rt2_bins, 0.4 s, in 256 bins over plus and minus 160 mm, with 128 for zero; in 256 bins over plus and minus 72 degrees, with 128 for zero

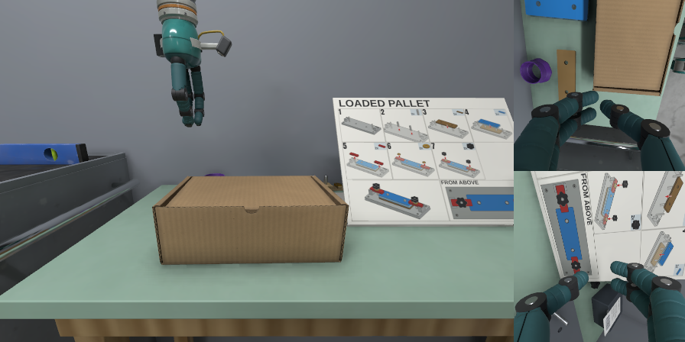R 535 -531 1013, 81 -5 -59, 59 -5 81, 26, tips 0 -22 145, 12 21 147, -12 21 147. L 586 127 1076, 8 -2 -100, -100 -3 -8, 2, tips 0 9 145, 12 -9 146, -12 -11 146. Base. Head 0 14. Camera 201 2 1072, 97 0 -25, 0 -100 0

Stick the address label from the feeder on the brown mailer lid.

0 128 128 128 128 128 128 202 128 128 128 128 128 128 128 128 128 128 128 128 128 128 128 250 128 128 128 128 128 128 128 128 128 132 105 128 128 128
